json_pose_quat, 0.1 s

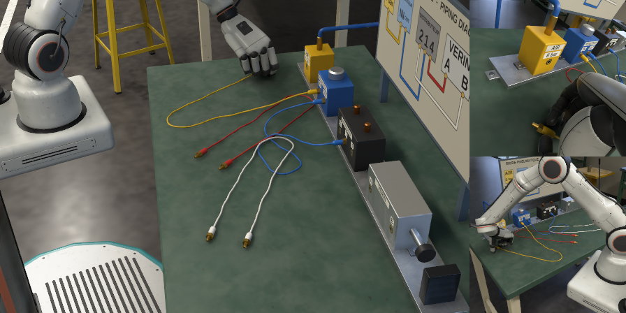R 697 106 847, 19 4 -98, 24 -97 1, 8, tips 24 46 154, 25 88 157, 9 62 105, -14 57 94, -30 56 84. Base. Camera -72 -1438 1778, 32 75 -58, 91 -42 -4
{"arm": {"position": [0.697, 0.106, 0.847], "rotation": [0.009, -0.987, -0.123, -0.098], "gripper": 0.008, "thumb": [0.024, 0.046, 0.154], "index": [0.025, 0.088, 0.157], "middle": [0.009, 0.062, 0.105], "ring": [-0.014, 0.057, 0.094], "little": [-0.030, 0.056, 0.084]}, "base": [0.000, 0.000, 0.000]}

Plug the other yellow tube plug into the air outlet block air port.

{"arm": {"gripper": 0.000, "thumb": [0.024, 0.051, 0.154], "index": [0.025, 0.083, 0.157]}}
